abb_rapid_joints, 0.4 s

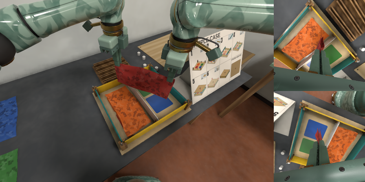R joints 112 33 -94 108 135 -109 44, 455 -120 219, 0 0 -100, -91 41 0, 2. L joints 103 19 -84 80 133 -121 -11, 542 75 218, -1 0 -100, 91 -42 -1, 2. Torso joints 289. Base. Head 0 52. Camera 161 0 517, 62 0 -79, 0 -100 0
T_ROB_R: MoveAbsJ [111.9,33.4,-94.3,108.3,135.5,-108.7,43.8], vmax, fine, tool0;
T_ROB_R: g_MoveTo 2.4;
T_ROB_L: MoveAbsJ [102.6,18.5,-83.9,80.1,133.5,-120.9,-11.4], vmax, fine, tool0;
T_ROB_L: g_MoveTo 2.5;
Set_torso [288.8];
Set_base [0.0,0.0,0.0];
Set_head [-0.1,51.9];

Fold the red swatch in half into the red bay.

T_ROB_R: MoveAbsJ [114.9,32.7,-97.3,111.8,135.3,-104.7,57.9], vmax, fine, tool0;
T_ROB_R: g_MoveTo 3.7;
T_ROB_L: MoveAbsJ [100.5,13.3,-80.5,71.4,131.2,-123.9,-25.8], vmax, fine, tool0;
T_ROB_L: g_MoveTo 4.1;
Set_base [-0.1,-0.3,0.0];
